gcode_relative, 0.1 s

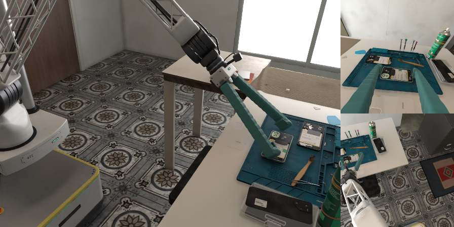R 1126 289 42, 76 -1 -65, -1 -100 0, 157. Camera 1198 -593 639, -41 74 -53, 87 49 0

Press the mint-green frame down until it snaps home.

G91 G1 X0.8 Y0.1 Z-1.5 A0.0 B0.0 C0.0 S141.0
